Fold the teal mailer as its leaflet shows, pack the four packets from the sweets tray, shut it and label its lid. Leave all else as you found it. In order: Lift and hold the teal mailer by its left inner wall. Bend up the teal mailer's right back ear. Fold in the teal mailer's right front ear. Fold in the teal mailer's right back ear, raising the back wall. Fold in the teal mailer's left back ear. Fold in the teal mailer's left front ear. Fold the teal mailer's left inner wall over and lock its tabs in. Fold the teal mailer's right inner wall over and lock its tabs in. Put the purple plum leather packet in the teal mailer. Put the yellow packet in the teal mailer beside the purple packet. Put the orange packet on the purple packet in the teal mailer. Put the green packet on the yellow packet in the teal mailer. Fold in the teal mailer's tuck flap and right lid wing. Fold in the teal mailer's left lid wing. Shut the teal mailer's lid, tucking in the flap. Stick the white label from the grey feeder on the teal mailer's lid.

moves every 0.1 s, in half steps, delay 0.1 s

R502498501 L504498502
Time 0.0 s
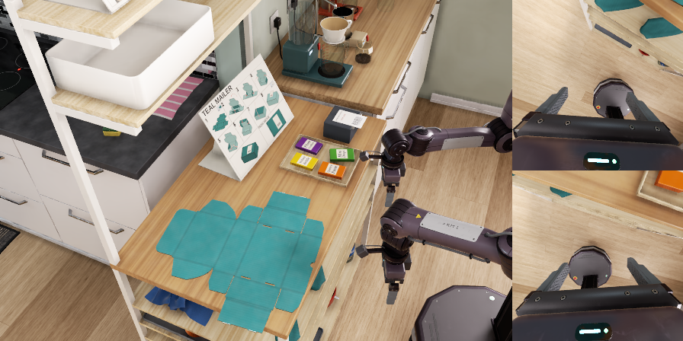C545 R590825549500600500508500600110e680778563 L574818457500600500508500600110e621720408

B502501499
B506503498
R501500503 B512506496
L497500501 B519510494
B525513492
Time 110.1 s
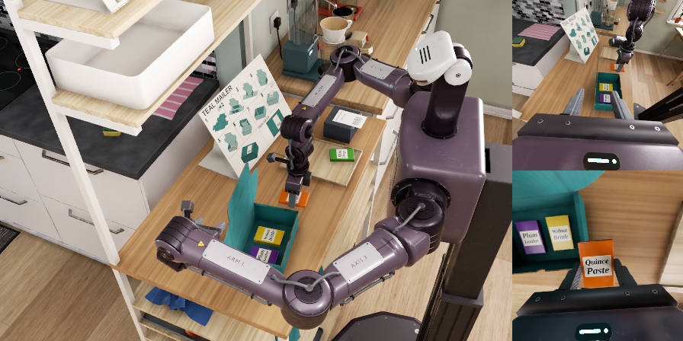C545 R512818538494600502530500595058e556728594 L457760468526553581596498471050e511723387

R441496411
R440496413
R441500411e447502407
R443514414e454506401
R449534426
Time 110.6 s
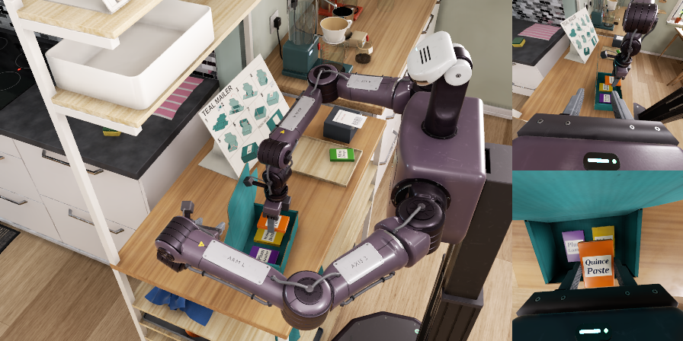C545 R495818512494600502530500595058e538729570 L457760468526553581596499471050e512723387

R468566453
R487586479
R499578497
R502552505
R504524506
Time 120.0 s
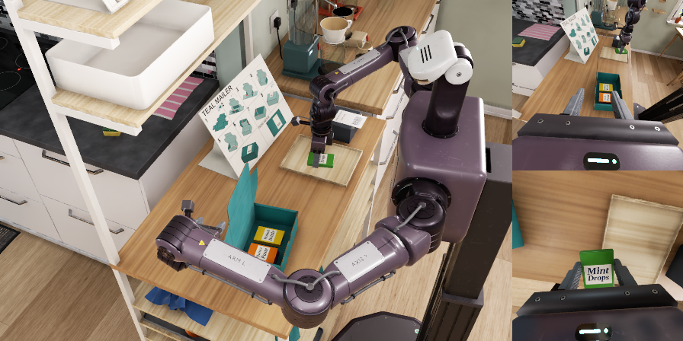C545 R534819583493600502520499598059e600723612 L457760468526553581596499471050e511723387

R438498416500510500500
R439498415500508500500
R441498415499508502500e398506458
R441498415e402500451
R440496417500502500500
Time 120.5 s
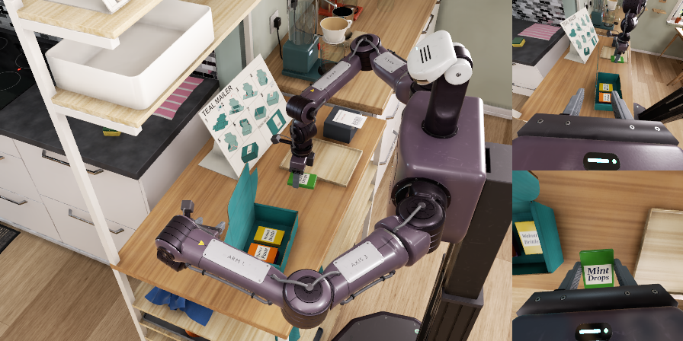C545 R516818559493600502529500596059e573725605 L457760468526553581596499471050e511723387

R440496417
R438496416
R438496416
R442502418
R446518424e439510419
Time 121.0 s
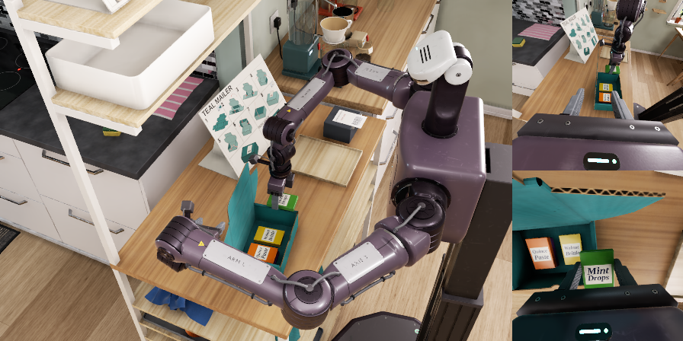C545 R498818536494600503529499596059e549727587 L457760468526553581596499471050e512723387

R454540436
R471566461
R489584484
R500572500
R505548504
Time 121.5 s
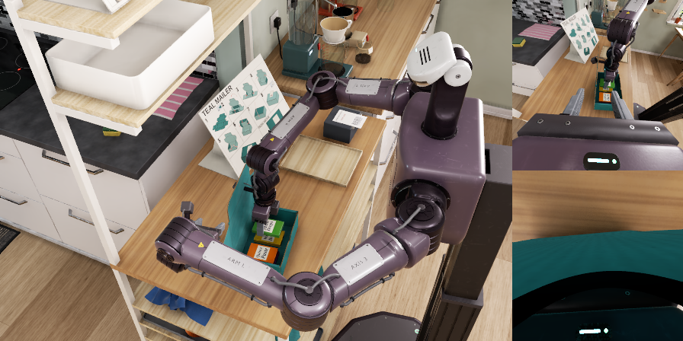C545 R487832521494600503529499596059e539735570 L456760468526553581596499471050e512723387

R505524504
hold
hold
hold
hold
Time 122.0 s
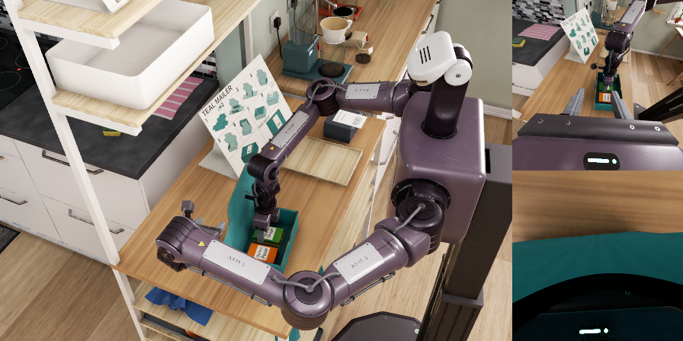C545 R488839521493600502529500596059e539739569 L457760468526553581596499471050e512723387

hold
hold
R505500504
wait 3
R504498502500500500510
hold
hold
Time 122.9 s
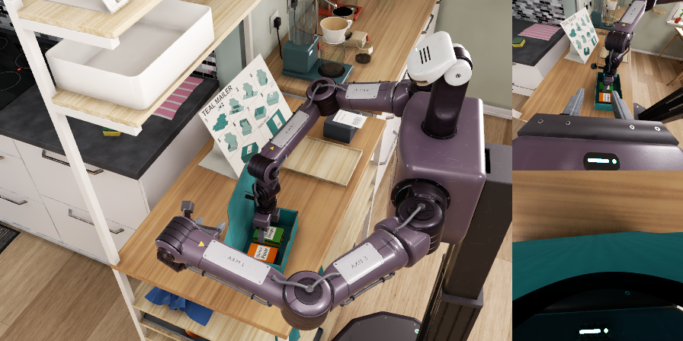C545 R488839522493600502529500596059e539739569 L457760468526553581596499471050e512723387

hold
hold
hold
R502482501
R503440503e498466510
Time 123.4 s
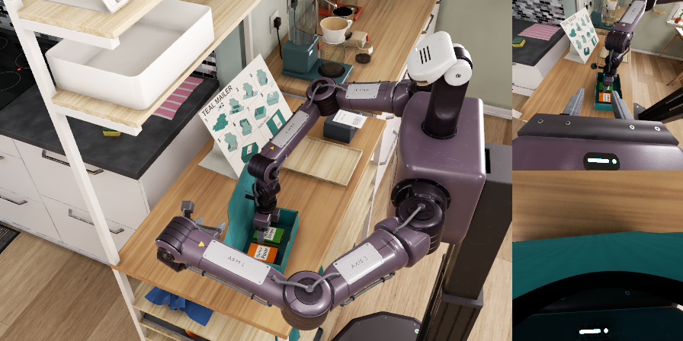C545 R488839522493600503529500596069e539739569 L457760468526553581596499471050e512723387

R507410509499498502500e504452526
R516414524498494506500e515454541
R523438536495488507500
R522460540493478512500
R520478539490472518497
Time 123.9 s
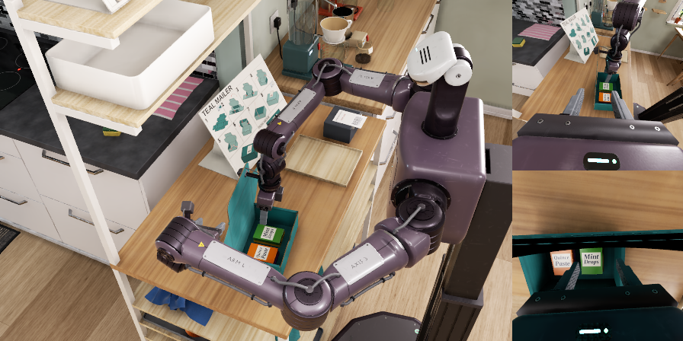C545 R491820527489599499522503597069e543728579 L457760468526553581596499471050e512723387

R521488537489470519500
R521490537490470518500
R521490537490470518500
R521490537489470519495
R521490537489470519500
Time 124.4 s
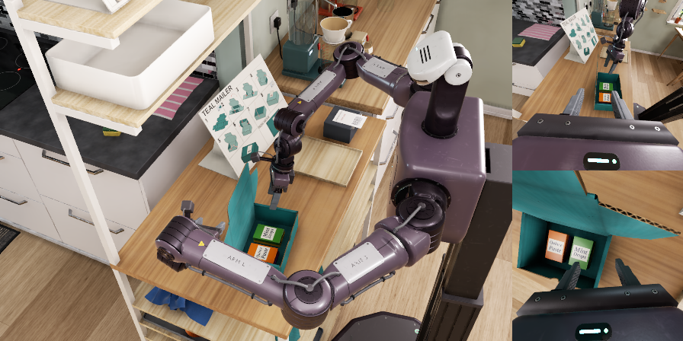C545 R496816538474595484492514599061e561727598 L457760468526553581596499471050e512723387

R523490538489470519500
R523490536490470518500
R523490536490470518496
R523490536489470519500
R522490536489470519497
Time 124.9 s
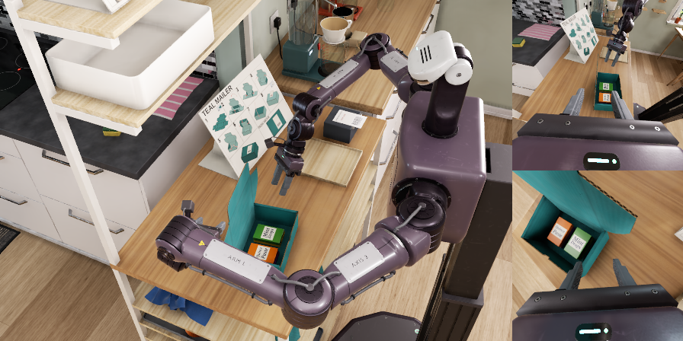C545 R501814548465587467462519590057e583727609 L457760468526553581596499471050e511723387

R518488538490470518500
R514488539490470518500
R501490538489470519500e521494502
R487490534489470519497e496494500
R472490525490470518500
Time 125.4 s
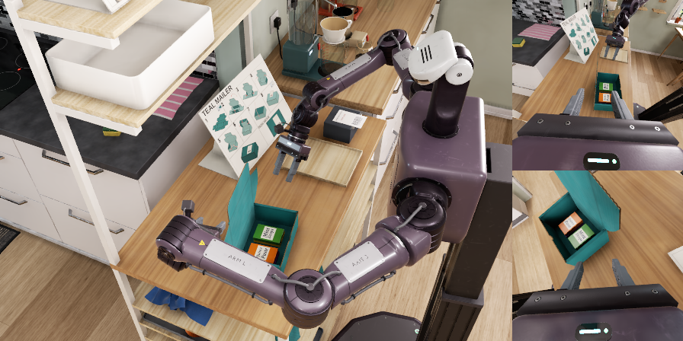C545 R504811558462576448435518574051e597726612 L457760468526553581596499471050e511723387

R461492514490470518500
R458492506490470518500
R458492501489472519500
R459492500489472519500
R459492500490470518500 L510506513
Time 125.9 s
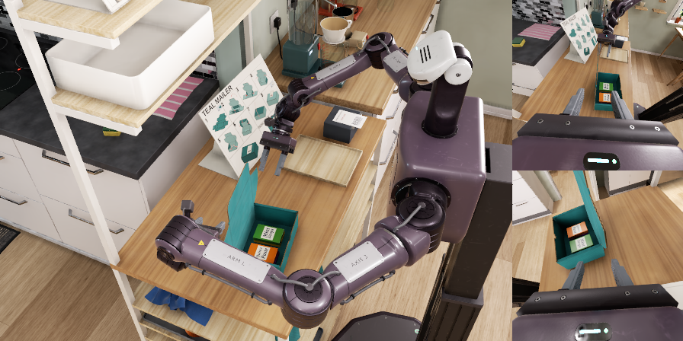C545 R492809561467564430414511550051e587727610 L457760468526553581596499471050e511723387

R458494501490470518500 L519528546e498512504
R451496503491476516500 L525548572
R431496507495486511500 L530552581
R430494506498492506500 L526544570
R462496501 L515522537
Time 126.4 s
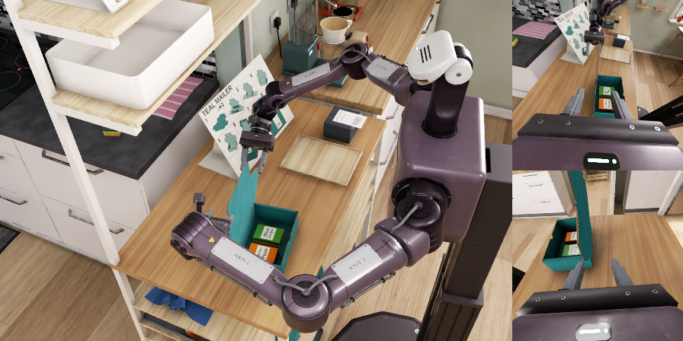C545 R477808563476554420405502530051e568730602 L462770484526553581595498470050e511728388

R492496499
hold
hold
hold
hold
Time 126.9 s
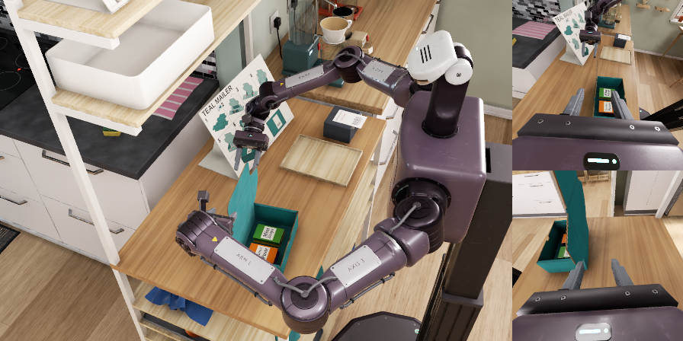C545 R474807563476554419404502529051e563731598 L463771486525553581596499471050e511731389

R501502498 L499500497
R501502498 L498500495
hold
hold
L505498498
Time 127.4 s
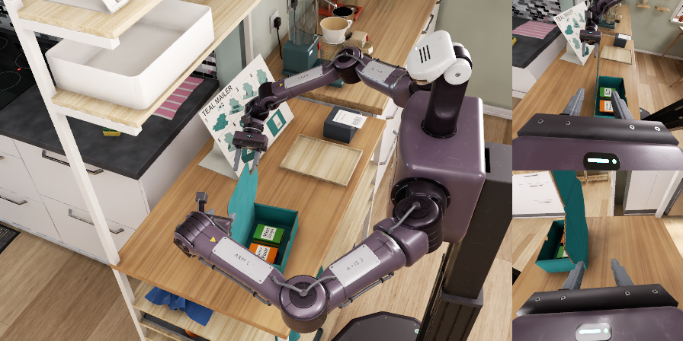C545 R473808563476554419404502529051e562731598 L462772486526553581596499471050e511730389

hold
R502502496 L506504507500500500495
R501506487 L509514524
R500510480 L515524537500500500490
R499512478 L518526543
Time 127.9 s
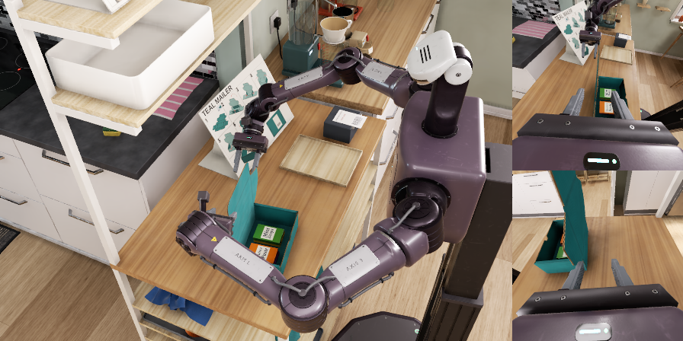C545 R473809561476554419404502529051e562732598 L463774489526553581596498471050e511732390

R499514478 L518526543500500500485
R499512478 L517526542
R499510482 L513522534
L510510517
hold
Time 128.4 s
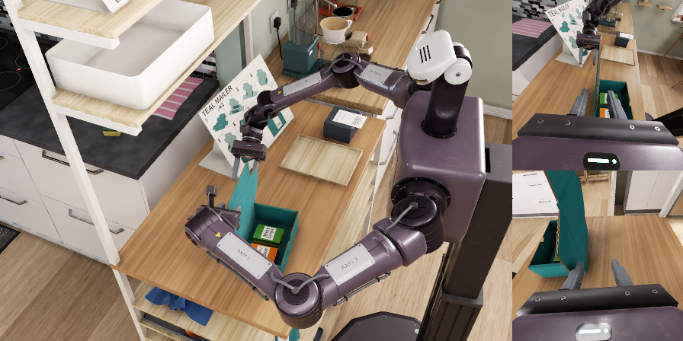C545 R472813556476554419404502529051e561734596 L467781500526553581595498470035e509737395

hold
L503498497500500500465
L503498499
hold
hold
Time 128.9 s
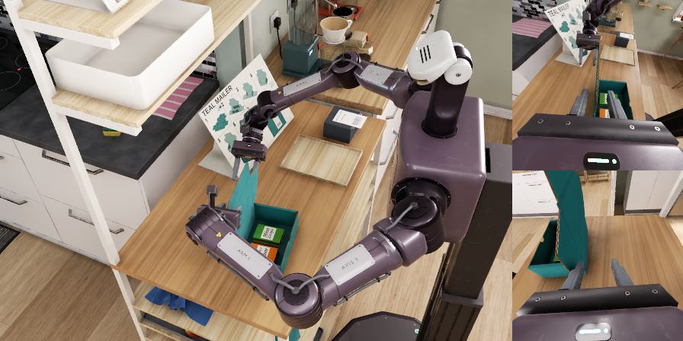C545 R472813556476554419404502529051e561734596 L467781500526553581596498471035e509737395

hold
hold
hold
hold
R511498496
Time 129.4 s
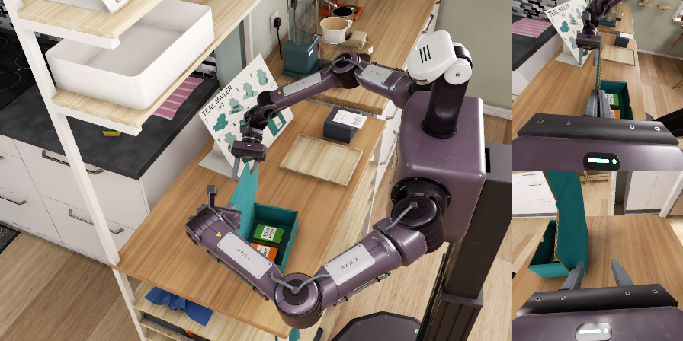C545 R472813556476554419404502529051e561734596 L467781500526553581596498471002e509737395

R527498492
R541498487
R545496478
R540496469
R529496458
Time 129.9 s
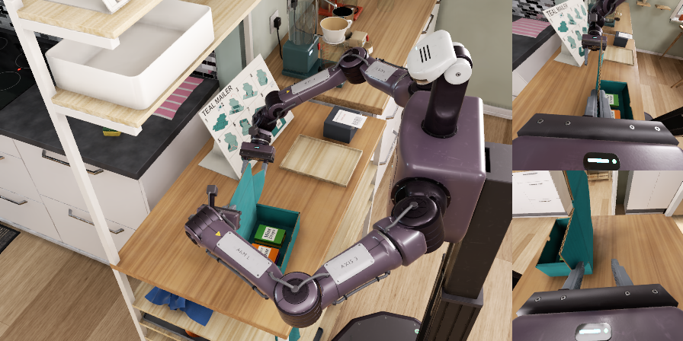C545 R480813553476555420404501530050e567734601 L467781500527553580595498469002e509737395

R522496450e506498502 L500498500501496503500
R518498449
R513498451500500500497
R505498454
R496498455500500500486
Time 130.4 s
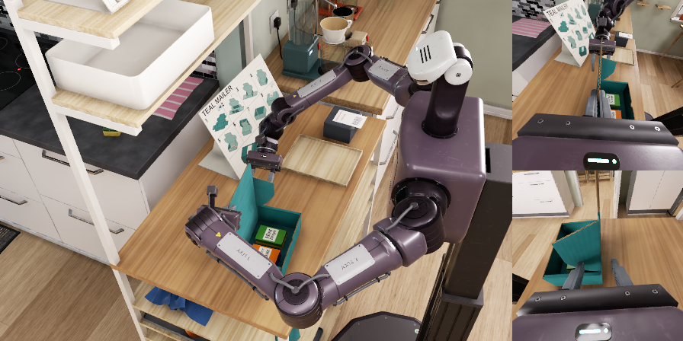C545 R484812541476555420404502529051e571733603 L467781500527553580595498469003e509737395

R484498456
R476498461497500501470
R473500471
R478498480500500500486
R487498490
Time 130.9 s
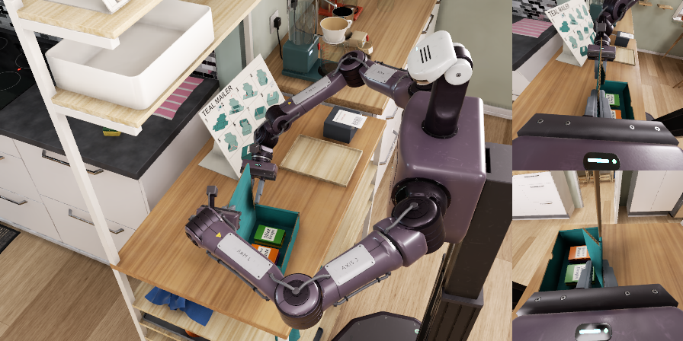C545 R479813532476554419404502529012e566736599 L467781499526553581596499470002e509737395

R494498498500500500490
hold
R499498502
hold
hold
hold
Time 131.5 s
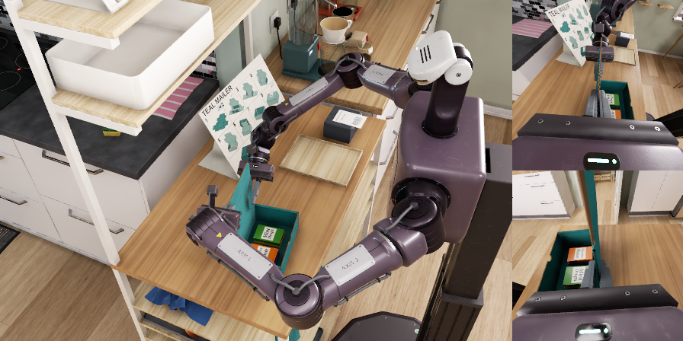C545 R478813531477554419404502528008e564736598 L467781500525553581596499471002e509737394

L509500500505500513500
L513500499510500528500
L517500496511500535500
L517502496510500537500
L514502497512500538500
